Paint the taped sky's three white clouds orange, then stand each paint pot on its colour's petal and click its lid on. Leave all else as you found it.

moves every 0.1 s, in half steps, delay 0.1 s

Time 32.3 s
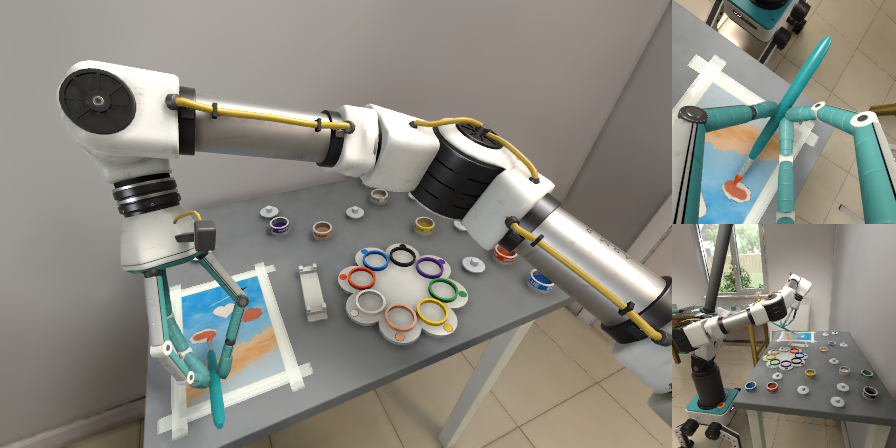C539 R460597301523587455412499453006t500487698i504506697m495506697e535548339

R483498493
R482500495
R482500495
R483500496e480498483
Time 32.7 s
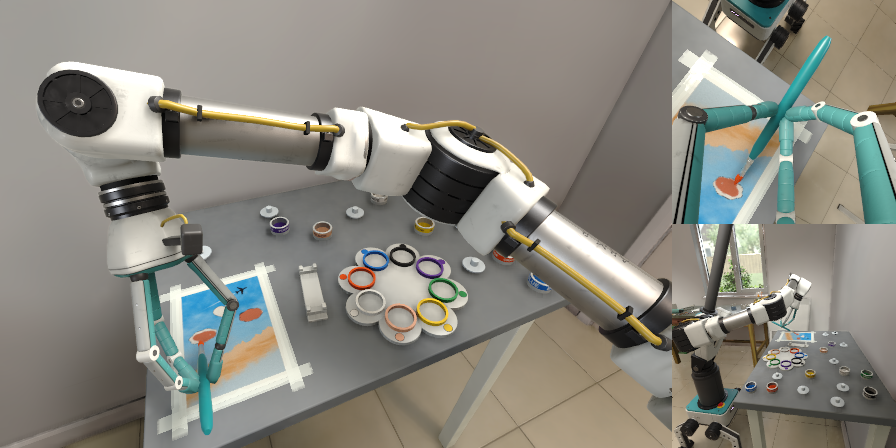C539 R458596300523586455412499453006t500487698i504506697m495506697e532548337

R487498501
R490498504
R492498507
R495498507
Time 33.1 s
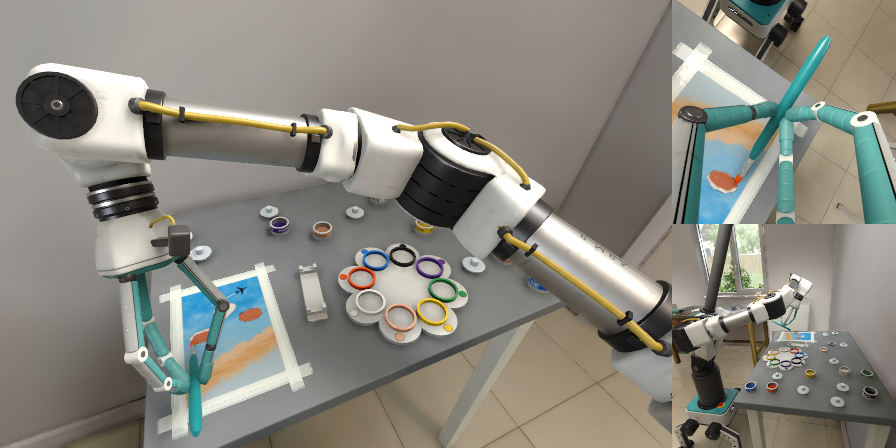C539 R455597300523586455412499453006t500487698i504506697m495506697e529548334

R499498508
R505498509
R511498512
R513498512
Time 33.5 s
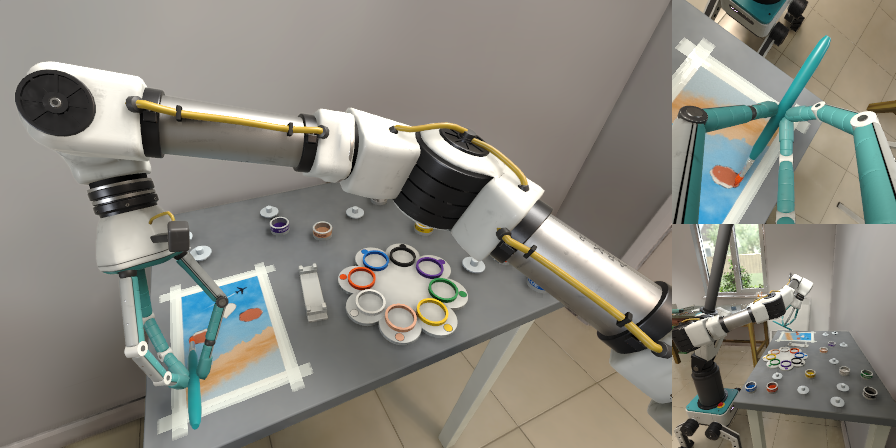C539 R455597302523587455412499453006t500487698i504506697m495506697e530548335

R516498510
R517498507
R518498505
R518498505
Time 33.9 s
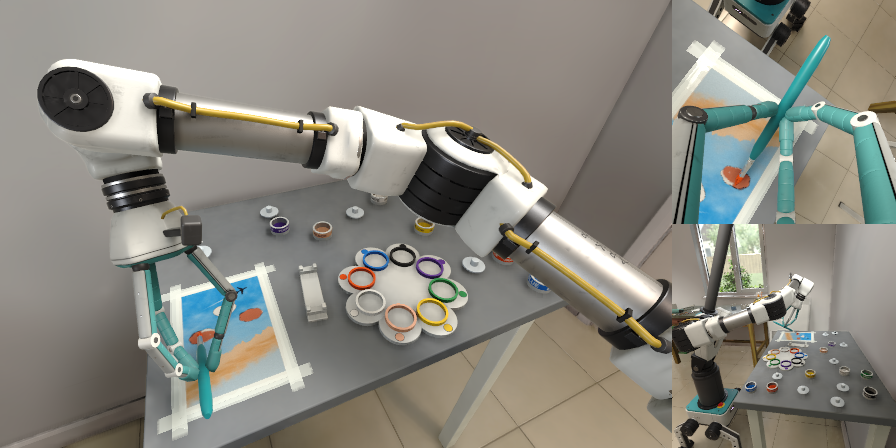C539 R457597304523587455412499453006t500487698i504506697m495506697e532548336

R520498501
R519498497
R520498493
R519496494
